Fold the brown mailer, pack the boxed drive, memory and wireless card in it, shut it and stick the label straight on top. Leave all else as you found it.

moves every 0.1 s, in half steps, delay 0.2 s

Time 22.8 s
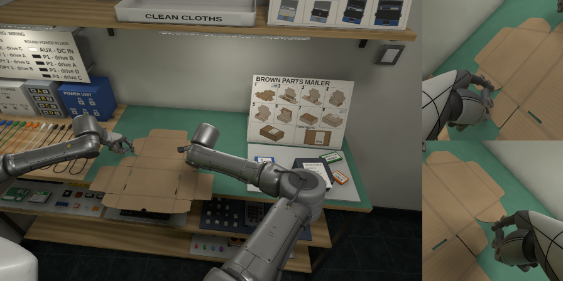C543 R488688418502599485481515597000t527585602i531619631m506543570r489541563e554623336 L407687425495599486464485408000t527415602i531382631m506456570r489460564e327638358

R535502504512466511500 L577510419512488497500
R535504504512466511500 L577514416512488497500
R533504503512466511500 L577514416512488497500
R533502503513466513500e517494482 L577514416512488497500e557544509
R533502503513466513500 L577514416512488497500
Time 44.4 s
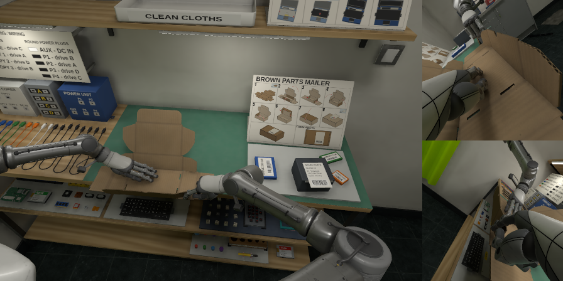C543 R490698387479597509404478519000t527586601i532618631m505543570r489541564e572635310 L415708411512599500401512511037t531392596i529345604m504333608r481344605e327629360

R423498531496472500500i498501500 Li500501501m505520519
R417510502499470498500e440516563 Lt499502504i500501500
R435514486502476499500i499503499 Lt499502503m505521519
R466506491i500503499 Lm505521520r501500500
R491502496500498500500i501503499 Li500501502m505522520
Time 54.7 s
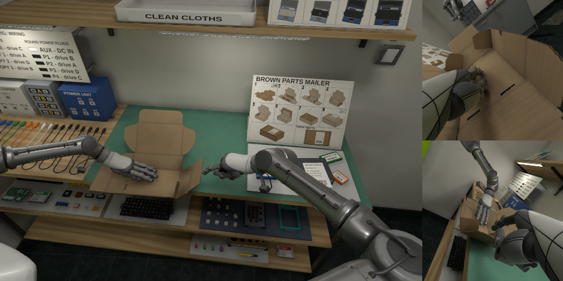C543 R510673386472595513414469540000t527586601i531619631m505543570r489541564e582617294 L415708411513599500401513511036t531392597i529345604m505334610r481343605e327629360

L492490495499500517500
R496498500499502498500 L491452496499498517500
R464494506495506489500 L475430494500498514500t499502503
R423488513489510479500 L456424490499498510500m501519512e471440487
R396482518484512470500 L437428485499496503500m499493496e456442475
R390480519484512467500 L423434482m498482487e446454466
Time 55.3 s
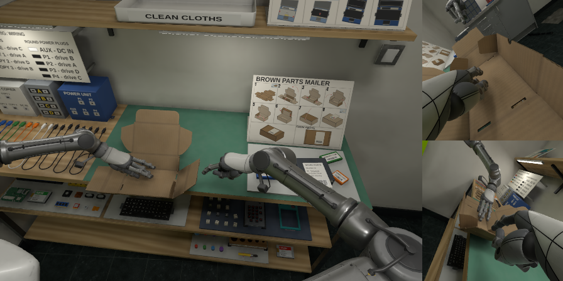C543 R506673387476597511414474543000t527586601i531619631m505543570r489541564e580614300 L412698410508600500401508510026t530395601i529345604m507360631r480343605e322619358

R391486521484514467500 L419440480499498498500m497478484e444468459
R392490523485514469500 L420442477499496498500m498486488
R393502524486512471500 L427450466502490496500m499490490
R395512528487508475500 L432458455509484492500
R397522531487504480500 L436464443513480487500
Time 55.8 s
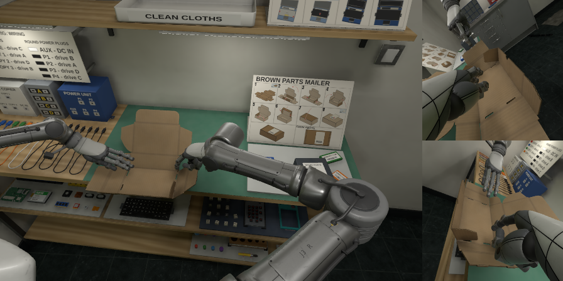C543 R480670393504600496416505555000t527586601i531619631m505543570r489541564e563610327 L393682406509600500401509506037t530396602i529345604m505339616r480343605e306609345

R403530530488504481500 L438470435517478485500
R430554520493504485500 L443474432517476485500
R462578512 L448474431517476485500
R489594502e479554511 L468480452511482491500
R503592498 L489490479e493484474
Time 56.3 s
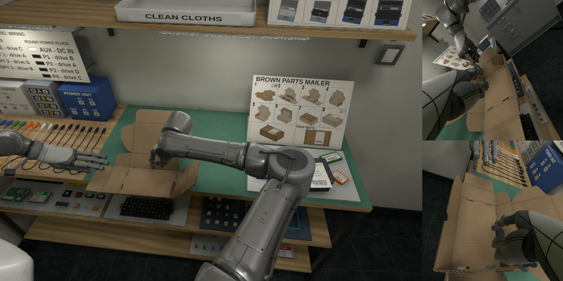C543 R458679400520597485421525557000t527586601i531619631m505543570r489541564e541616346 L377674392519597517403521489039t530396601i529345604m505335610r480344605e288599318

R508574497
R510550496
R506524494 L501500497
hold
Ri500499501
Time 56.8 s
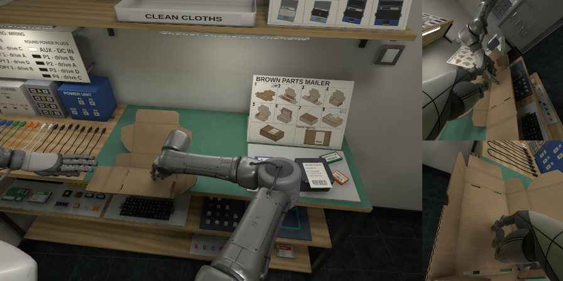C543 R458695400518598487421522557000t527586601i531619631m505543570r489541564e542624345 L374672388520596521404524484039t530396601i529345604m505335610r480344605e287596314

hold
hold
hold
L503498501502500499500
hold
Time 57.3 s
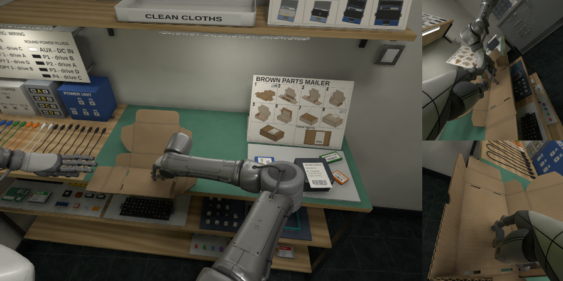C543 R458696400516598488420520557000t527586601i531619631m505543570r489541564e542625344 L374672387520596521404524484039t530396601i529345604m505335610r480344605e287597314

Ri500499500 L501500502
hold
hold
Ri500499501
Li500501501
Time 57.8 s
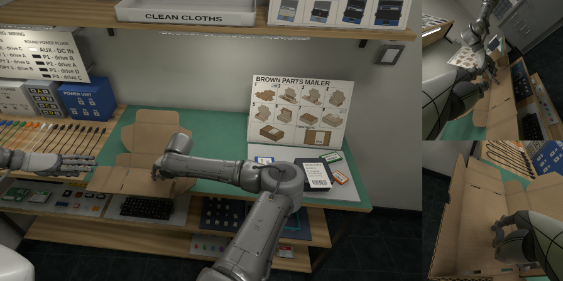C543 R458696400516598488420520557000t527586601i531619631m505543570r489541564e542625344 L374672388521595521404524484039t530396601i529345604m505335610r480344605e287597314

Lt500502501i501506507m500519516r501506506
Lt499508502i502519518m500573526r503544525
Lt498513501i502526521m501614492r507598510
Lt498514499i501528518m501597443r508607461
Lt498511500r505569437
Ri500499500 Lt499507501i500509505m500509465r502520452
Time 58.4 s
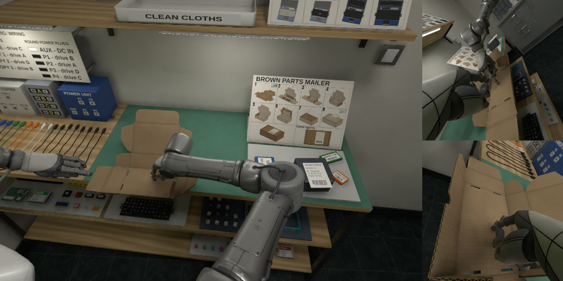C543 R458696400516598488420520557000t527586601i531619631m505543570r489541564e542625344 L374672388521595521404524484000t529406602i531371626m505449608r487441616e287597314

Lt499503500i500504502m500500492
Lt499503501i500502501r500499493
Ri500498501 L501512497m501500497r500498495
L495544489
L489574483t500501501
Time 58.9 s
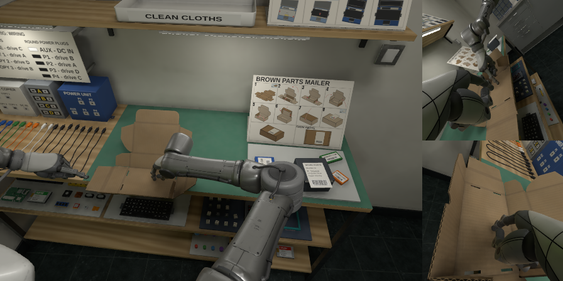C543 R458696400516598488420520557000t527586601i531619631m505543570r489541564e542625344 L374673388521595522404524484000t527414602i531381631m506457574r489460565e287597314

L487588482500498500500t500501500
L487588482m500500497
L487586480500498500500
L499576484e505532520
L530546495501504502500
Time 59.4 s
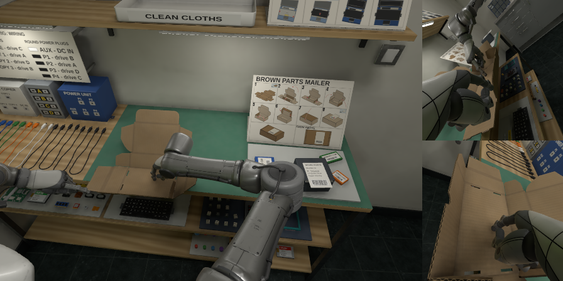C543 R458696400516598488420520557000t527586601i531619631m505543570r489541564e542625344 L370695383521595521405525483000t527414601i531381631m506457573r489459564e286606316

L558518506502508503500m500500497
Ri501498501 L572506509503508505500
L558504513500508504500
L527500521497508502500e526494542
Ri500498501 L506492525493508500500e524488535
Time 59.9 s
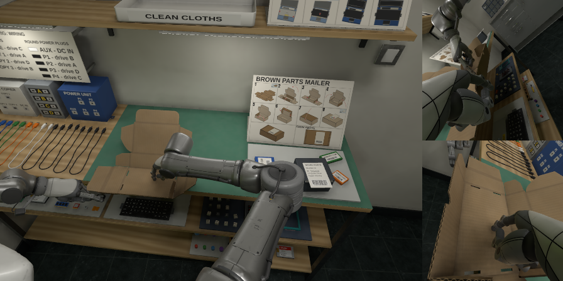C543 R458696400516598488421520557000t527586601i532619631m505543570r489541564e542625344 L383702384520596521403522489000t527415602i531381631m505457571r489459563e293608328

L503482524492508498500
L501482525492510498500
L497486525490510499500
L505486535487512499500
L521484553483516499500
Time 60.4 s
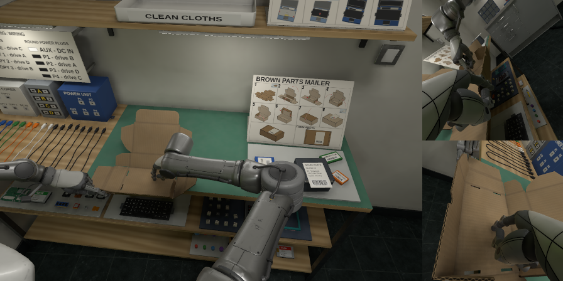C543 R458696400516598488421520558000t527586601i531619631m505543570r489541564e542625344 L383699390522597513403522495000t527415602i531381631m505457571r489459563e296610333

L545482561481522500500
Ri500498500 L569486551487524501500
L583496528496526500500e573524572
L583512498501528502500i499497499
Ri500498501 L567518479501526502500i499496499
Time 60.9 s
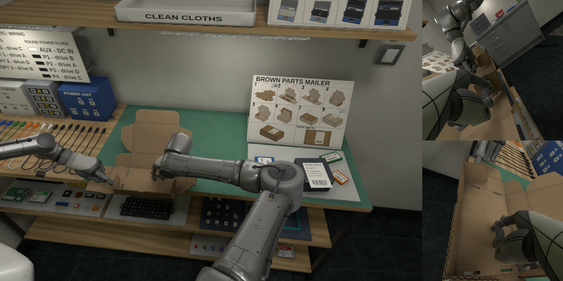C543 R457696400516598488420520557000t527586601i531618631m505543570r489541564e542625344 L395696401523597497403523511000t527415602i531384632m505457571r489459563e309618348

Ri500497501 L538514481i500496499
L510502494500504500500
Li501499499
Ri500496502 L486496504500494500500i501499499
L456486516500482500500
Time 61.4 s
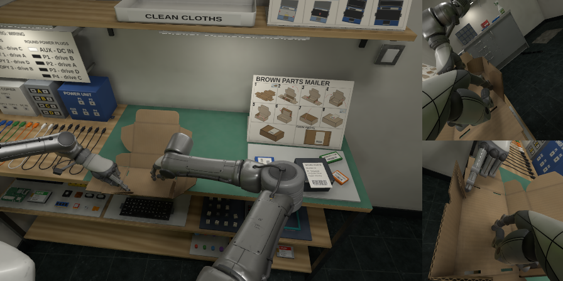C543 R458696400516598488421520557000t527586601i531619630m505543570r489541564e542625344 L404699399522597495405523523000t527415602i530379631m505457571r489459563e315621353

L426480520500472500500i501501500
L411486516500470500500i501502501e452478457
L411496520500474500500i500502501e460484462
L422502544500478500500e481498481
Ri500497502 L435504569497482499500
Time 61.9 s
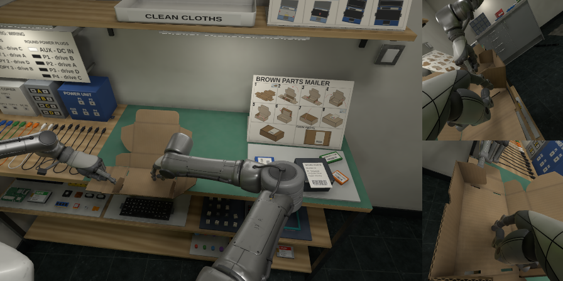C543 R458696400516598488421520558000t527586601i531619631m505543570r489541564e542625344 L387696403523597499403523503000t527415602i531380631m505457571r489459563e304616344

L448506582492484498500
L464512586486486497500
Ri500498501 L484516592478486495500
L500518587472488494500
L507514568478490495500
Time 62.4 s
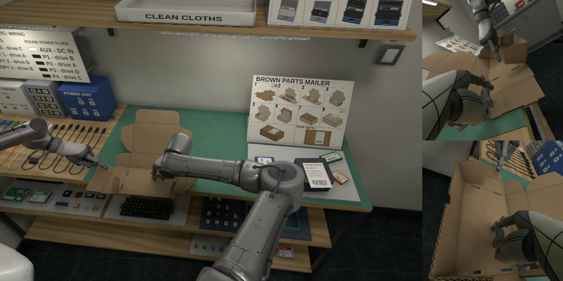C543 R458695400516598488421520557000t527586601i531619632m505543570r489541564e542625344 L374698424526596493404525486000t527415602i531381631m505457571r489459563e312624350

L506510548485494498500
L504506540487494499500e589532544
Ri500499500 L503506543487494499500e621530550
Ri500499500 L521512522487496499500
L551512499489500502500
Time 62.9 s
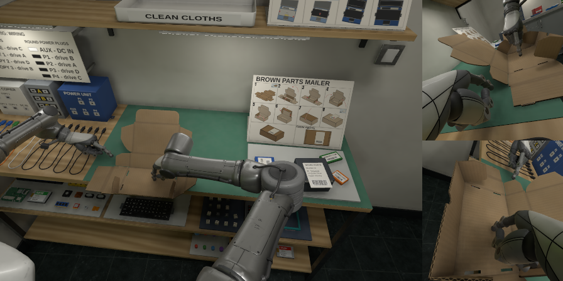C543 R458695400516598489421520557000t527586601i531619632m505543570r489541564e542625344 L375700438532593480407526476000t527415602i531381631m505457571r489459563e337634364

Ri500498500 L566510485493504504500
Ri499497500 L571508482496504505500
L547498480504500507500
L513484471516496507500e410476464
Ri500498501 L486474459525492506500e382460446
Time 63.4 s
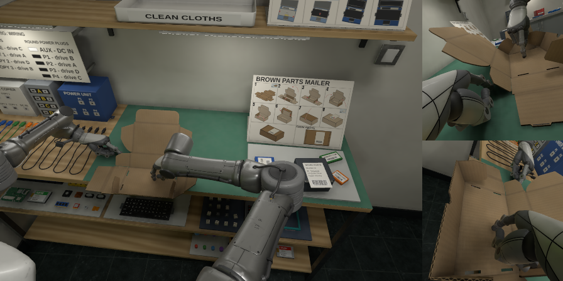C543 R458696400516598488420520557000t527586601i531619630m505543570r489541564e542625344 L389703435528592474406522475000t527415602i531381631m505457571r489459563e339635364

L487470449530490507500e385452440
L502466447532490506500e407448445
Ri500497502 L524468445530490507500i501501500
L543474445525486506500
Ri500496502 L562486452514482503500
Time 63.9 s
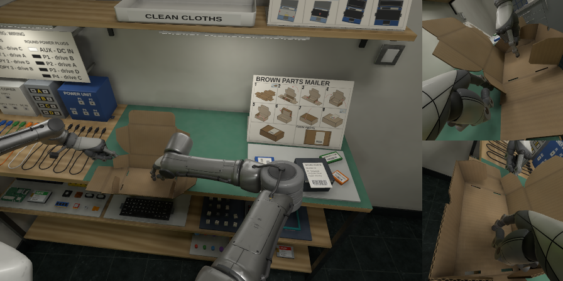C543 R458696400516598488421520557000t527586601i531619630m505543570r489541564e542624344 L388696425522597500406521473000t527415602i530382631m505457571r489459563e312621351

L568496465504478500500
L559506482502480499500
L549512491499486498500i502497499e517510515
Re486506508 L538516500500486500500e488592489
Ri500496502 L525518506502482499500i501497499e480610479
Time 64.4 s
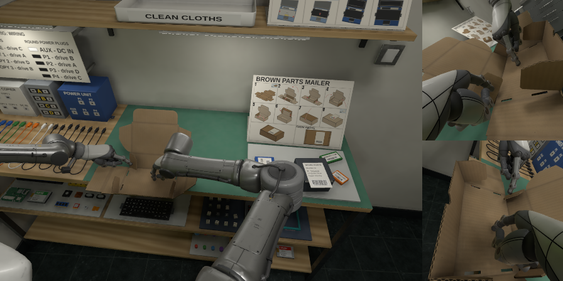C543 R458696400516598488420520557000t527586601i531619631m505543570r489541564e542625344 L403695418520598509411522459000t527415602i531383631m505457571r489459563e314609352

L513510506e493568488
Ri500496502 L508504505502494499500e501530497
Li499498500
L498500501i499499500
Ri500497501 L481494500501508502500e499470503
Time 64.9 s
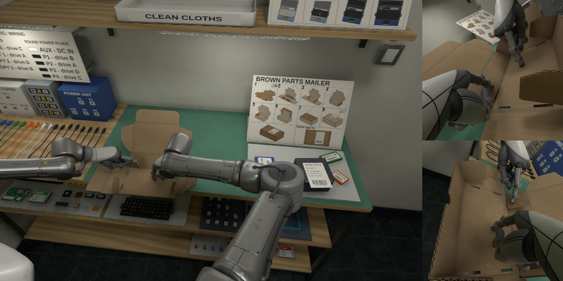C543 R458696400516598488421519557000t527586601i531619631m505543570r489541564e542625344 L407698418520597511415522452000t527415602i532380631m505457571r489459563e311624350

L461484498501518502500i499500500e497448502
L449478501500524500500i499501500e489462493
Ri500496501 L438484510498526501500
L433490521498528501500
L452494518497520499500
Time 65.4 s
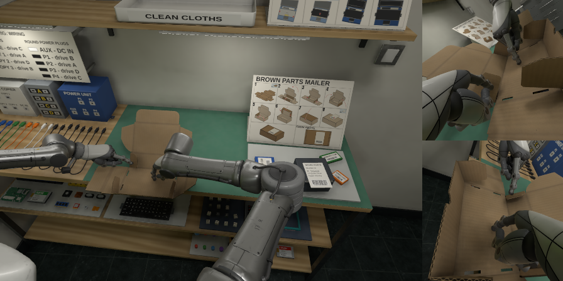C543 R458696400516598489420519557000t527586601i531619631m505543570r489541564e543626344 L397695419521597509409522465000t527415602i531381631m505457571r489459563e309618348

L483498506
Li500501500
hold
L502498499
hold
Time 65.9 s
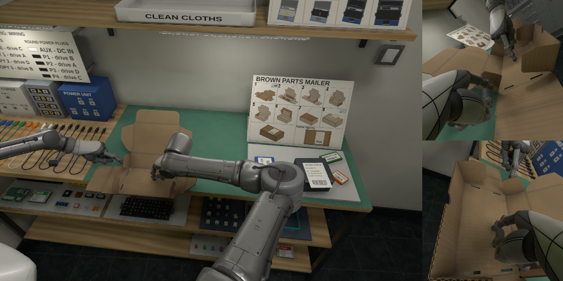C543 R458696400516598488421520557000t527586601i531619631m505543570r489541564e542626344 L390694422522597506406522473000t527415602i531382631m505457571r489459563e308623347

hold
R506518494 L473472498498496508500
R506520494 L447448495494492513500
L451444497487486510500
R506520494 L475462501479482504500
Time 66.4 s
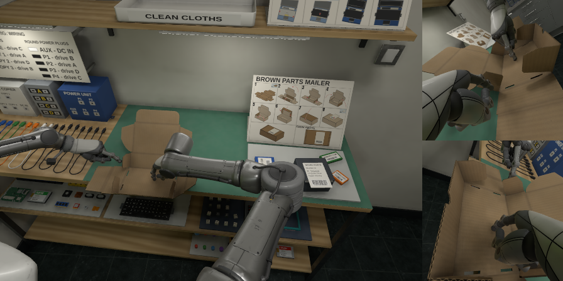C543 R458696400515598489420519557000t527586601i531619631m505543570r489541564e543626344 L385689421517598505406518470000t527415602i531382631m505457571r489459563e305617345

R506522494i500496502 L493474507473478498500e513478513
L499480506471476495500
R506522494 L501480506471476495500
Ri499495502 L503484505470476493500
R504522495 L504484507470476493500
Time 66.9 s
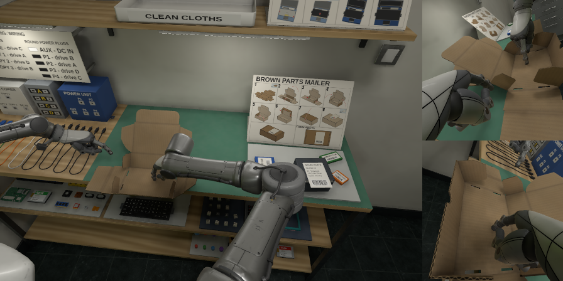C543 R458696400515598489420519558000t527586601i531620631m505543570r489541564e543626344 L381682421519597486414510450000t527415602i531382631m505457571r489459563e307611346

L506486506470476493500
Ri499494502 L506486506471476495500
L508486505471476495500
R504522495493500488500 L509486506470474493500
L508486505470476493500e517494515
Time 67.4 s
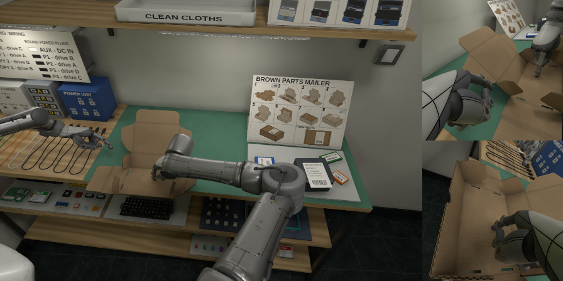C543 R458696400515598489420518557000t527586601i531619631m505543570r489541564e543626344 L383678422530589466428498431000t527415602i531382631m505457571r489459563e310610349

L506486506470476493500e517492515
R506522494 L506486506471476495500
L505488504471474495500
L507488503470474493500
L507488503470476493500
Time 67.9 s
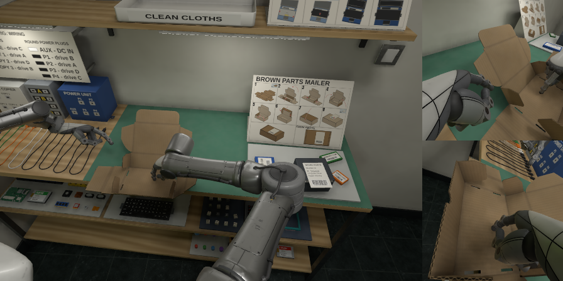C543 R458696400515598489420518557000t527586601i531619631m505543570r489541564e543625344 L385674423544576452444481419000t527415602i531382631m505457571r489459563e312608351

L507488503471476495500
Ri499494502 L507488503471476495500
L507486503470476493500
L507488503470476493500
Ri499493503 L506488501471476495500e510490508
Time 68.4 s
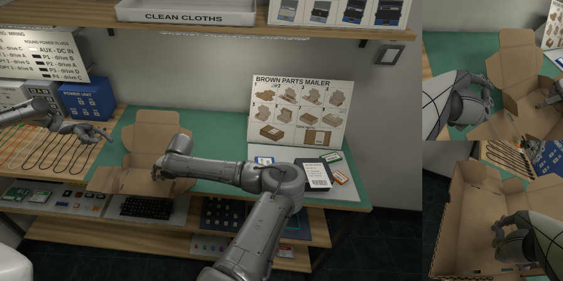C543 R458696400515598489420518557000t527586601i531619631m505543570r489541564e543625344 L387670423560558445461461417000t527415602i531382631m505457571r489459563e314608352

L506488501471476495500
L506486501470474493500e501502502
L506488501470474493500e496512498
L506490501470476493500e499510498
L507488500471476495500e498508501
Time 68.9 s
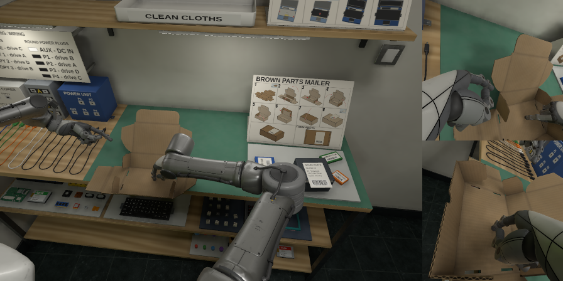C543 R458696400515598489420518557000t527586601i531619631m505543570r489541564e543626344 L389666424575539447476441423000t527415602i531382631m505457571r489459563e314607352

L508488502471476495500e495512496
L507488500471476492500
L506490499472478494500
Ri499494502 L504492500481484496500e498504497
Le500508500
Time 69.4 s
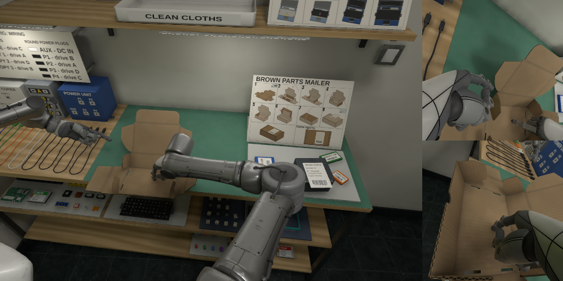C543 R458696400515598489420518557000t527586601i531619631m505543570r489541564e543625344 L391663424587522456487424437000t527415602i531382631m505457571r489459563e312608351

hold
Ri499493502
hold
hold
Lt499502503i500498499
Lt495519521i499492496m500498512r500501506
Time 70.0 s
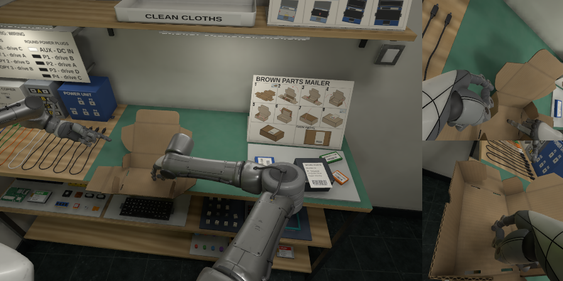C543 R458696400515598489420518557000t527586601i531619631m505543570r489541564e543626344 L391662425589519458488422439000t527415602i531382631m505457571r489459563e311608350

Lt486568536i496483489m500479539r499493533
Lt481607518i495483487m500440550r498458556
Lt484599496i495485486m501411531r496407541
Lt492563479i498491490m501425505r498411515
Ri499493503 Lt497528483m501460492r502443491
Lt498518488i500498498m500483492r503482492
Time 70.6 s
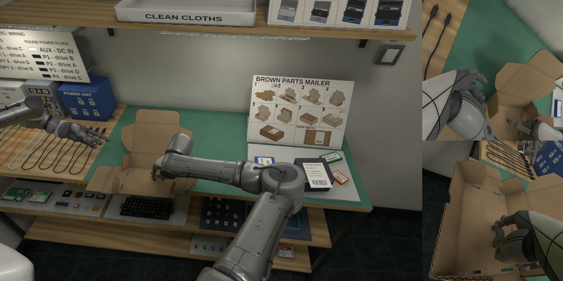C543 R458696400515598489420518557000t527586601i531619631m505543570r489541564e543626344 L391662425589519458488422439103t507521627i525361615m506386623r486397624e311608350

Lm500492496r502490493
hold
hold
hold
L504506500
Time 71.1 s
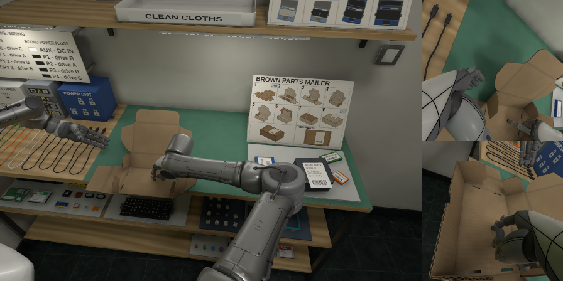C543 R458696400515598489420518557000t527586601i531619631m505543570r489541564e543626344 L391662425589519458488422439103t506538617i525358612m506358612r488357608e311608350

L520536497
Ri499493502 L537568496
L550576493502500499500
Ri499492502 L553562491501500497500
L558534487500498496500
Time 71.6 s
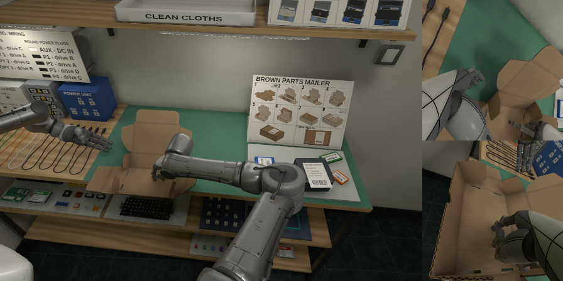C543 R458696400515598489420518557000t527586601i531619631m505543570r489541564e543626344 L396671424589519458488422439103t506539615i525358612m506357612r488357608e314615353

L560516486499498494500e521510515
L554504488
L548500489502500499500r500501501
L537502484507500500500i500501501m500501501
Ri499492503 L527504479514500500500t500499500i500501502m500502502r500502502
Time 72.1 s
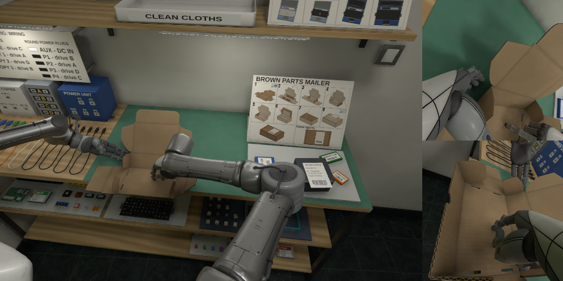C543 R458696400515598489420519557000t527586601i531619631m505543570r489541564e543625344 L410678421589516458485422439103t506539615i525358612m506357612r488357608e318617356

L512508474523502502500t500498502i500501501m500501500r500502502
L504510472529504505500t499492506i500504503m500502501
L501512471532506510500t500499501i500501501m501500500
L500512474533506512500t500502498i500501501m500501501
L500512474533506512500m500500501
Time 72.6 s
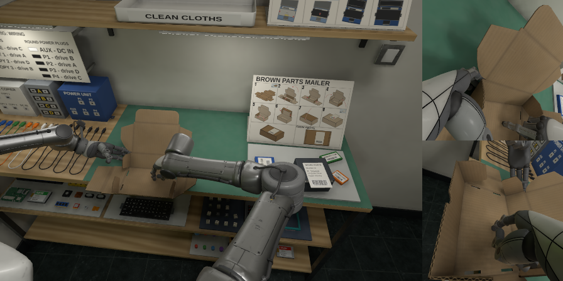C543 R458696400515598489420518557000t527586601i531619631m505543570r489541564e543625344 L414680415588526460486434426103t506535618i525360614m506359613r489359610e315614353

L501512471531506511500i500501501e502454499
L502508468524506511500e512440504
L500504467515504509500e519438507
L501502476508504505500i499502502e512464504
Le508492505
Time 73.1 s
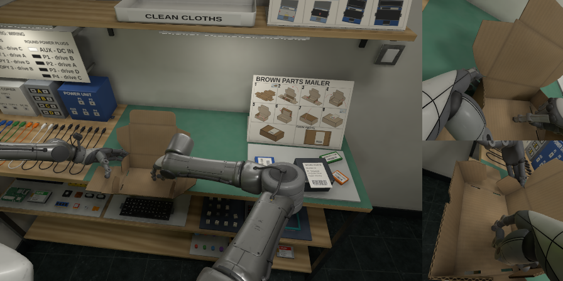C543 R458696400515598489420518557000t527586601i531619631m505543570r489541564e543626344 L414684408582544465487454412103t506538615i525359614m506359614r489359610e315600353

Lm500503502e501506502
L502500499
Ri499491503
Li500501501m499503502
L502502496502500499500i500501500m499503501r500499500
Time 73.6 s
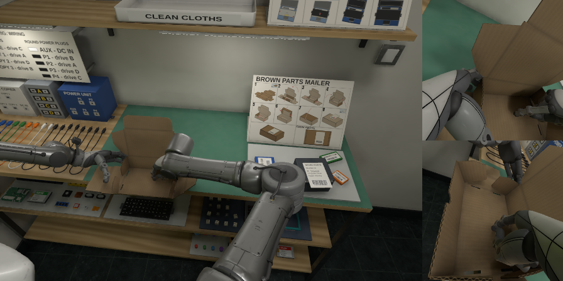C543 R458696400515598489420518557000t527586601i531619631m505543570r489541564e543626344 L414684407581546465486456411103t506538615i525360615m507358614r489359610e316599353

L499508494511508498500
L494516490520516495500i500499499r500499499
Ri498491504 L491522489528516492500t500501499i500498497m500501499r500498498
L493526488531508490500i500498497
L500528488533502489500r500499499
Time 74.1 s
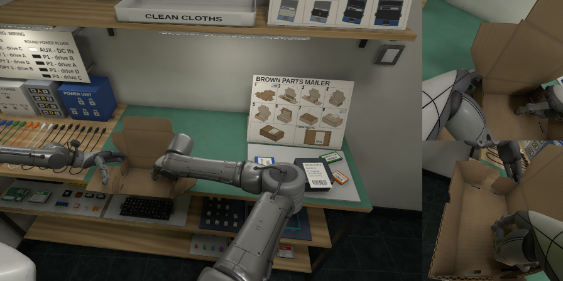C543 R458696400515598489420518557000t527586601i531619631m505543570r489541564e543626344 L413686406580548464481463409103t506538615i525360614m506359614r489358610e313605351

Ri499491503 L507528489531498485500m500501501
Ri499490503 L513522487525490484500
L516516488517482485500t500499500m500499500r500502502
L517506494509476492500t499496503i500503503m500501500r500505505
Ri499491502 L518502498500478500500t499492506i500505505m500502501r500505505
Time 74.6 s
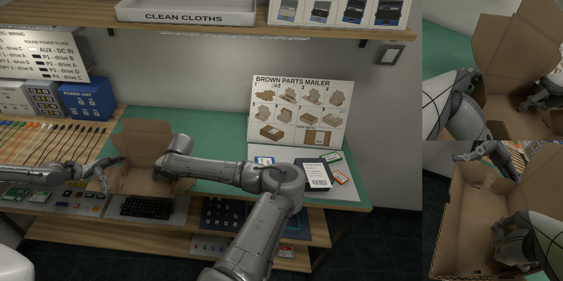C543 R457696400515598489420518557000t527586601i531618632m505543570r489541564e543626344 L413692403586547478479493403103t506539615i525357610m506358613r488357609e311612350

Ri499492502 L512498504495486508500t500501499i500504505m500502503r500501501
Ri499494502 L510496505494494513500i500499500m500500501
Ri499495501 L510494508495496515500t500499500i499500500m500499499r501500500
L511492507494494513500t499493505i500503502m500501500r500503503
Ri499496501 L513490506491490512500t499488508i500507504m500503501
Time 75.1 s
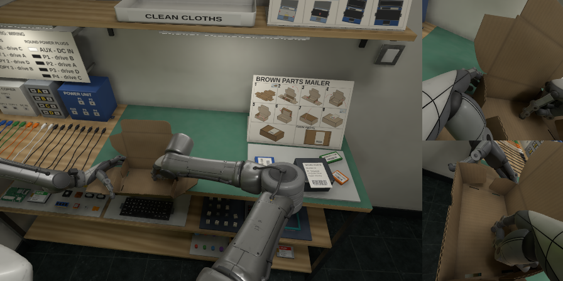C543 R457696400515598489420518557000t527586601i531616632m505543570r489541564e543626344 L415693404586549489491492401103t506539615i525358613m506360615r489360612e320602356

Ri499495502 L515488505491486512500t498486510i500508505
L518488503491486512500t498489507i500505503
Ri500498501 L518490503491486512500t499492505m500501502r500502502
Ri501500500 L515492505494490509500t499493503i501502502m500502503r500504503
Ri502501500 Lt499495502i501500501
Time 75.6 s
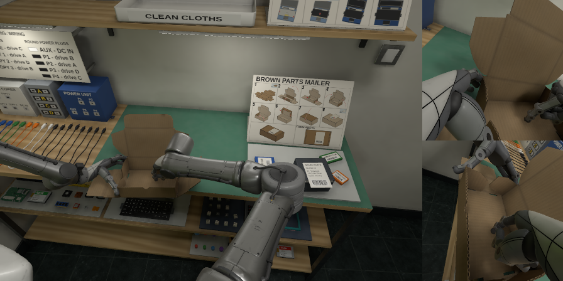C543 R458695400515598489420519557000t527586601i529611633m505543570r489541564e543625344 L417692405582557492500486401103t506533620i524365617m506362615r489364615e331590361

Ri503503500 Lt500495502m500501501
Ri504504499 Lt500496503i500499500r500501501
Ri504505499 L509494504498496501500t500497502m500499500
Ri504506499 Lt500497502
Ri505507498 L513494501496496500500t500499501i501499499m500498499r500497498
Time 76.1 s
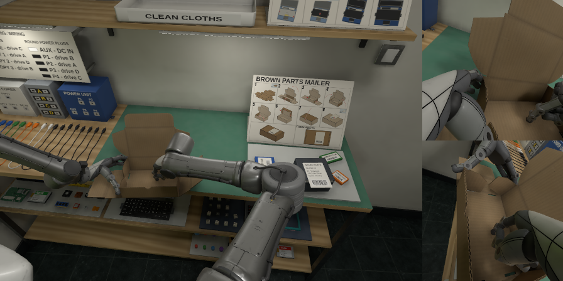C543 R458695400515598489421519558000t527586601i528611633m505543570r489541564e543625344 L417691405581559493502485401103t506534618i524364618m506364618r489368618e333588361

Ri505508498 L513494499493498500500t500502499i501496497m500496497r500493494
Ri505509497 L517494497490498499500t500504497i501495495m500495495r500492492
Ri505510497 L517494497t500502498i501498499m500499499r500495495
Ri505511496 L515496498496494500500t500501499i501498498m500499498r500496496
Ri506512496 L516498499497492502500
